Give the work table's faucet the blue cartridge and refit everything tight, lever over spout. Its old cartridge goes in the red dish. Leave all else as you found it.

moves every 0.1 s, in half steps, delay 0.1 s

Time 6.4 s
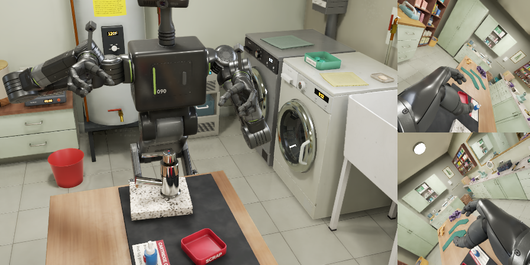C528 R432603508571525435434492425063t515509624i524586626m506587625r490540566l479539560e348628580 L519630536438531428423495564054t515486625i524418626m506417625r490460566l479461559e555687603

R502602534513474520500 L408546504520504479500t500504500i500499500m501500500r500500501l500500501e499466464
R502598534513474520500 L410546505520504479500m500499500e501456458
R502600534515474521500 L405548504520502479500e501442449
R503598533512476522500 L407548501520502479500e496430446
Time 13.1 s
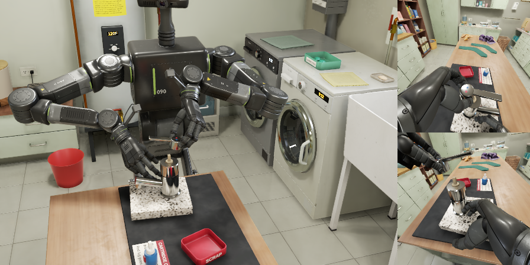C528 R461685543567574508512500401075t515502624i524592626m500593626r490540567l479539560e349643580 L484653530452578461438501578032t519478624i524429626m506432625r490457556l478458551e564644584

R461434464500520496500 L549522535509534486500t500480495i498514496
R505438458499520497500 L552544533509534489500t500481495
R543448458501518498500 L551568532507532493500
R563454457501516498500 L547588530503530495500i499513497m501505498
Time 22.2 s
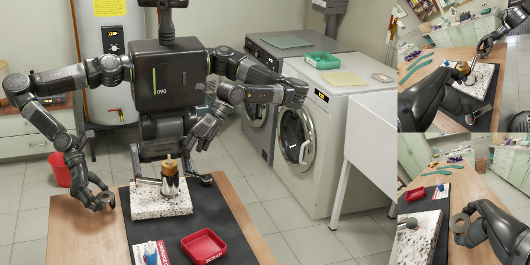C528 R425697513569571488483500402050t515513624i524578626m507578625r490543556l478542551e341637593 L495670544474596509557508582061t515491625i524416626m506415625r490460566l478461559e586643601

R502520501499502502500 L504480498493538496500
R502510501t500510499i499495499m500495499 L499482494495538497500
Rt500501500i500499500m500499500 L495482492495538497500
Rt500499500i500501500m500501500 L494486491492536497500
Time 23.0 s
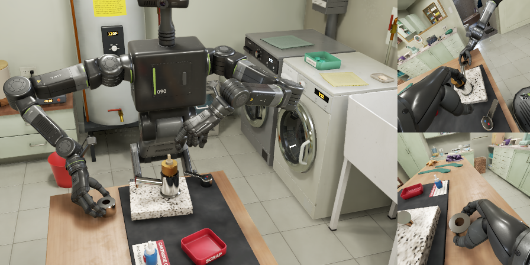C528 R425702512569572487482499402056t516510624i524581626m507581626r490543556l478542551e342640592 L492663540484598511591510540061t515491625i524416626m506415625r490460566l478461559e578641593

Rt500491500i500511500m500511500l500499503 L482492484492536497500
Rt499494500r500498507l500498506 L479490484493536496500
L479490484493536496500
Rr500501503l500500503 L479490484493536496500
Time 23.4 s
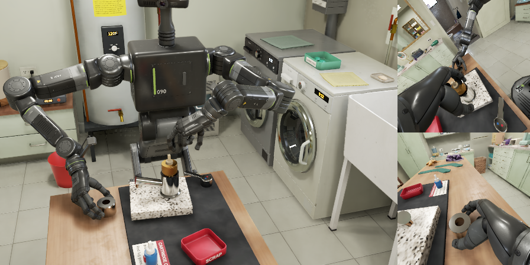C528 R425702512569572487482500402075t515502624i524592626m507592626r490541562l478540556e342640592 L488662536489599510599509514061t515491625i524416626m506415625r490460566l478461559e569640586

Rr500500502l501500502 L480490483492536497500e446478469
Rr500500502 L480490483492536497500
Rr500499502 L480490483493536496500
Rl500500501 L479492484493536496500
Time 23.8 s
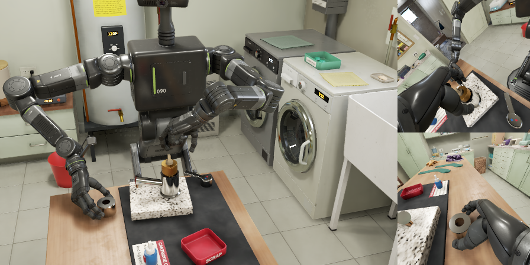C528 R425702512569572487482499402076t515501624i524592626m507592625r490541565l479539559e342639592 L484660531494600507599507487061t515491625i524416626m506415625r490460566l478461559e558637580

L477490483492536497500
L479488484492536497500
L479490484492538495500
L481490486493534496500e430454484
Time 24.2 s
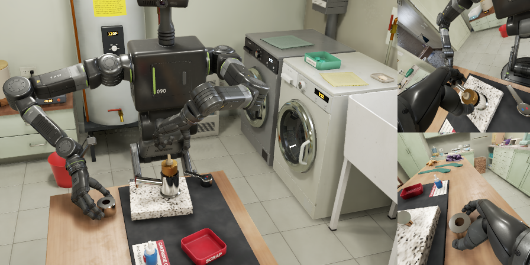C528 R425702512569572487482500402076t515501624i524592626m507592625r490540566l478539560e342639592 L479658527497600503592504461061t515491625i524416626m506415625r490460566l478461559e544632574

L483492489495528497500e440454490
L491492492494520498500e459470498
Le479490499
hold
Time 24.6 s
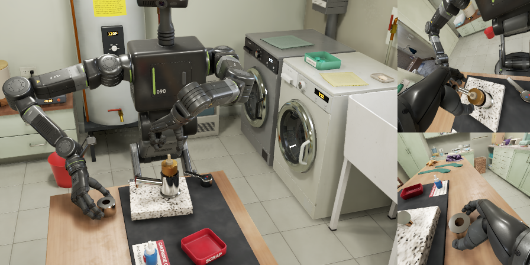C528 R425702512569572487482499402076t515501624i524592626m507592625r490540566l478539560e342639592 L476657524500600500583500444061t515491625i524416626m506415625r490460566l478461559e532624572

L502498504500500500500
hold
R495492504 L501506503
R487480506 L502520501e501498498
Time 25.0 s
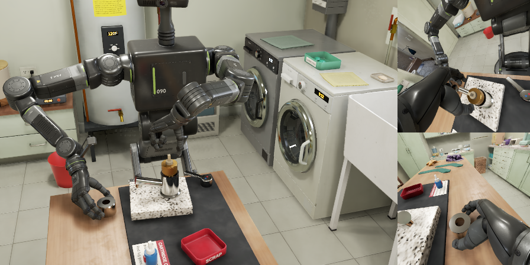C528 R425702512569572487482500402076t515501624i524592626m507592625r490540566l478539560e342639592 L476657525500600500583500444061t515491625i524416626m506415625r490460566l478461559e531624572

R474460507 L503538502e509504501
R458438511 L505552503e512510500
R468432525500494500500t500505500i500496500m500495500 L504556505t500496500i500504500m500505500e508518498
R506446544500484500500 L502546504
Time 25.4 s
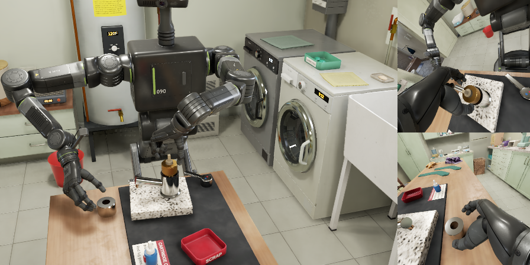C528 R418692514568572487482499402075t515502624i524592626m507592625r490540566l478539560e339634597 L476667524500600500583500444060t515491625i524416626m506415625r490460566l478461559e533625573

R548468559499474502500t500504500i500496500m500495500 L501526503500500500500t500496500i500505500m500505500
R574486566501470503500t500504500i500496500m500495500 L502510501t500496500i500505500m500505500
R587498569501470503500t500504500i500496500 Lt500496500i500505500m500505500
R589502568501470503500t500504500i499498500 Lt500496500i500506500m500505500
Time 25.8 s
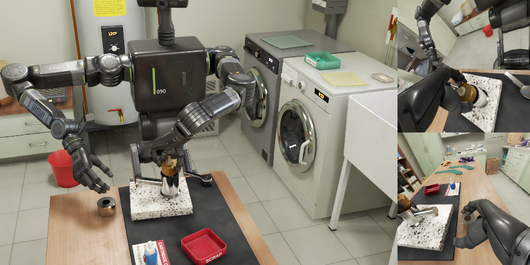C528 R428687526569573500500500400063t515508624i524586626m507585626r490540566l478539560e338630601 L476672525500600500583500444048t515486625i524422626m506422625r490460566l478461559e534628573

R589502568499470502500t501516499i499492500m500492499r500500498l501500498 Lt500501500i500506500m500505500
R591502569499468502500t500503500i500498500m500498500r500500501l501500500 Lt500492499i500504499m500504499
R586504566501470503500t500497500m500502500r500500501e523524453 Lt502474494i499512497m500512496r500500498l501499498
R580508560501472503500l500500501 Lt504458486i498519495m499519493r500500497
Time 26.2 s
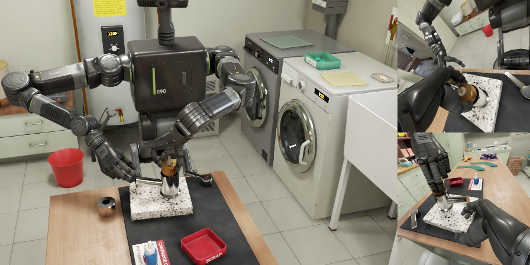C528 R449688543565574516525500403052t515514624i524582626m507581625r490540566l479539559e342637591 L476672525500600500583500444043t515483624i524426625m506426625r490460565l478461559e534629573

R561514546500480500500 Lt504455483i497522494m499521492r500500497l501499497
R531530526500490500500i500501500 Lt504454482i497525493m499524491r500500497
R506532509 Lr500500497l500500498
R499526502 Lt504455482r500500497l500500498
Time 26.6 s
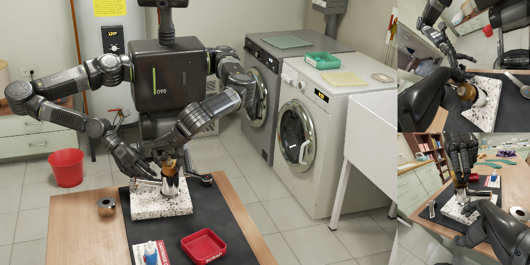C528 R457693549563574522534500406057t515511624i524583626m507583625r490540566l479539560e345641586 L476672525500600500583500444041t516482624i524426625m506426625r490460562l479460556e534629573

R499520502502500501500 Lr500500497l500500498
Rm498501501
Lr500499497l500499498
Rm497501503
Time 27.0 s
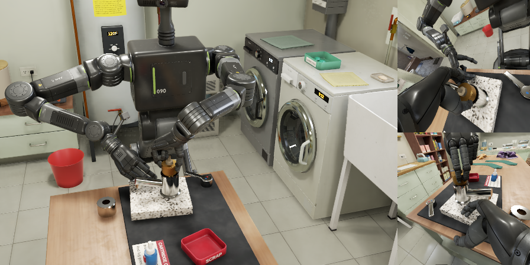C528 R457694548564574521534498406057t515511624i524583626m509583623r490540566l479539560e345642586 L476672525500600500583500444041t515482624i524427625m506426625r490460559l479460554e534629573

R501514503
Rm496502503 Lr500499499l500499498
hold
L502496501
Rm495503503 Lr500498499
hold
Rm494503503
hold
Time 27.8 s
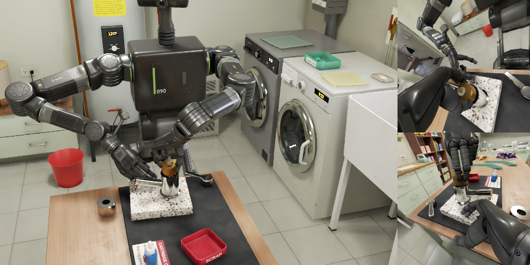C528 R457694548564574521534497406057t515511624i524583626m507582625r490540566l479539560e345642586 L476672525500600500583500444041t515482624i524427625m506426625r490457556l478458550e534629573

Rm494504503 L502496501500498500500
L502496501500490500500
L503496499500480500500
Rm495505503 L503496499502468501500
L503496499501460503500
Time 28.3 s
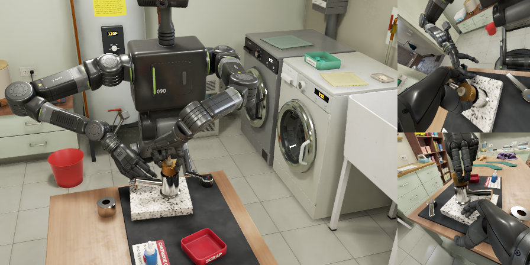C528 R457694548564574521534496406057t515511624i524583626m506582625r490540566l479539560e345642586 L476672525501600500587499450041t514482624i524427625m506426625r490457556l478458550e537629573

L503496499499462502500
Rm495505502 L502496501500472500500
L502496501500486500500
Rm495506502
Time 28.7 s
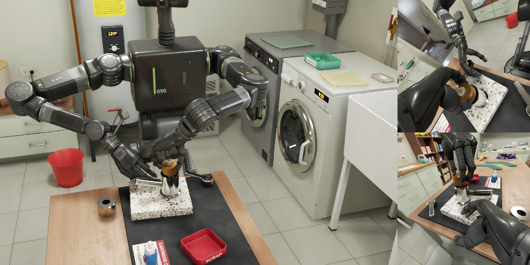C528 R457693549564574521534496406057t515511624i524583626m506582625r490540566l479539560e345642586 L476672525500600500596500474041t514482624i524427625m506426625r490457556l478458550e546630575

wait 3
Rm495506502 L503496499
hold
L504496498
Rm495506502 Lt507454482
hold
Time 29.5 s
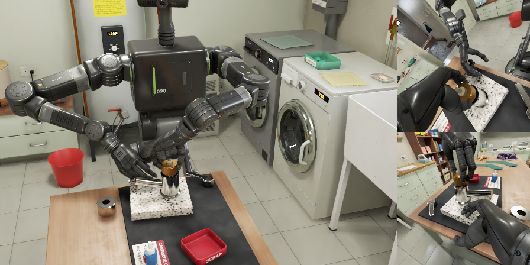C528 R457694549564574521535496406058t515511624i524583626m506583625r490540566l479539560e345642586 L476672525500600500597500475041t514482624i524427625m506426626r490457556l478458550e546630575

Rm495506502 L503496499500498500500
L503496499500494500500t507457484i497523494m500522492
L503496499500478500500t506462487i497520495m500519493e524488508
L503496499500456500500t505466489i498518495m499517494
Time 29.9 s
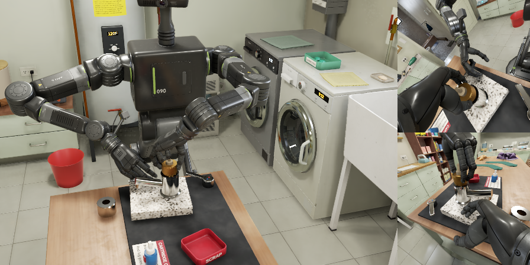C528 R457694549564574521535496406058t515511624i524583626m506583625r490540566l479539560e345642586 L476672525500600500598500478041t515482624i524427626m507426626r490457556l478458550e547630575

L504496500500430500500t504468491i498517496m499516495
L503496499499412502500t504471492i498515496m500515495e558448527
Rm495507502 L503496499499412502500t504473493
L504496500499416502500t503474494i498514497m500514496e522422521
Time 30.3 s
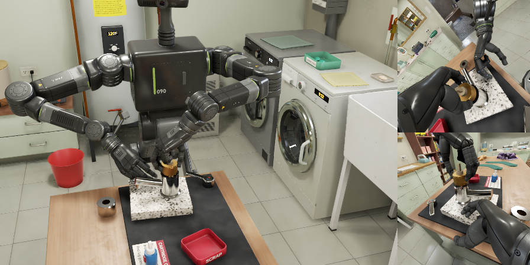C528 R457694549564574521535497406058t515511624i524583626m506583625r490540566l479539560e345642586 L476672524501600500595500530042t516482624i524426626m506425626r490457556l478458550e557624579

L503496499502420501500
L504496500502424501500t503475494
L503496502500424500500e478446505
L503498502500424500500e478486493
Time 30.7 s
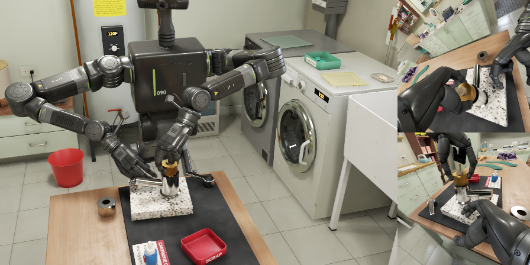C528 R457694549564574521535496406058t515511624i524583626m506583625r490540566l479539560e345643586 L476672524500600500565500576042t516482624i523425626m507425626r490457556l478458550e559609583

Rm495507503 L502498501500414500500t502477495e469502485
L502498501500398500500
L502498501501390498500
L502498501501390498500
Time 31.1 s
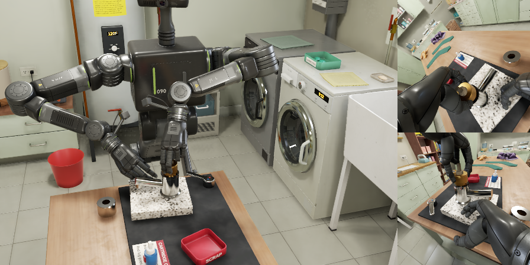C528 R457694549564574521535497406058t515511624i524583626m506583625r490540566l479539560e345642586 L476672524499600500494500600042t516482624i523425626m507425626r490457556l478458550e547605579

L502496501499388497500e405524471
L502496501499386497500e411570468
L502498501500388500500
L503498502502388501500t502479496i499511498m499511497
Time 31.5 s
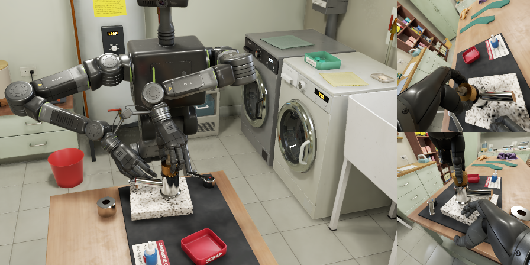C528 R457693549564574521535496406058t515511624i524583626m506583625r490540566l479539560e345642586 L476672524500600500431500572042t516483625i523426626m507425626r490457556l478458550e534611575

L501498503501406498500t501491499i500505499m500504499
L501498503501430498500t500499500i500499500m500499500
L501498503500460500500t500501500i500499500m500499500
Lt500502500i499499500m500499500
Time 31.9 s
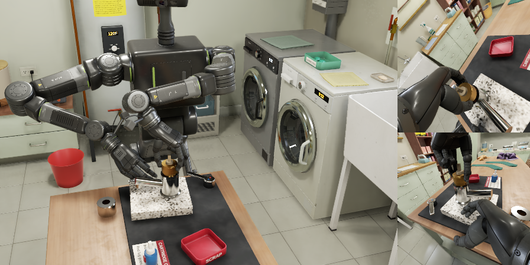C528 R457693549564574521535496406058t515511624i524583626m506583625r490540566l479539560e345642586 L476671524500600499402500517046t516484625i524424626m507423626r490457556l478458550e516619573

Rm495508502 L502500501502514501500t500502500i499498500m500498500
L503500499502540501500t500504500i499496500m500496500e529484499
L504500498500568500500t500507499i500491499m500491499r500501502l500501501
L504500498500590500500t499506499m500493499r500502506l501502505
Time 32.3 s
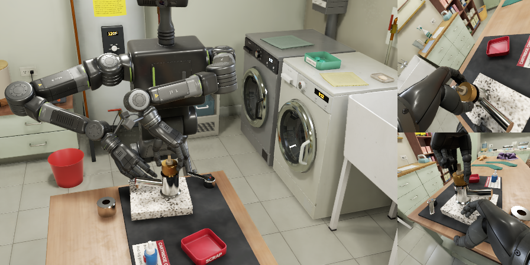C528 R457694549564574521535496406058t515511624i524583626m506584625r490540566l479539560e345642586 L476671525500600500406500535052t516487625i523420626m507420626r490457556l478458551e519618573

L503500499500602500500t499503500i500496500m500497500r500502504l501503505e591496505
L503500499500606500500r500502506l501501505
Rm495506502 L503500499500606500500i500501500m500501500r500501505l500500504
L502498497500604500500
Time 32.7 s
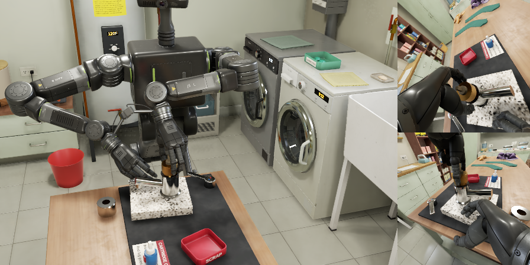C528 R457694549564574521534496406058t515511624i524583626m506584625r490540566l479539560e345642586 L476671525500600500455500589062t515492624i523414626m507415626r491460563l479461557e537616574

L502500497502604501500l500500502
L502500497502602501500r500500501e578522526
L504500498499600502500
L504500498499596502500
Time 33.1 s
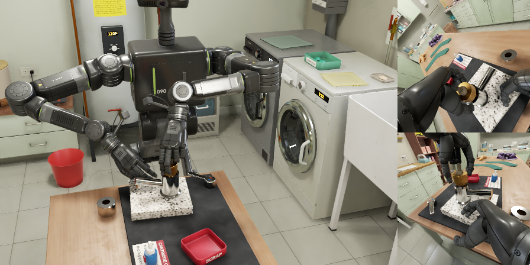C528 R457694549564574521534496406058t515511624i524583626m506584625r490540566l479539560e345642586 L476671525501600500537500593062t515492625i524415625m507416626r490460566l479461559e558621580

L502502497502590501500
L502500497502586501500
L502500497500584500500
Rm495506503 L504500498500586500500e480528490
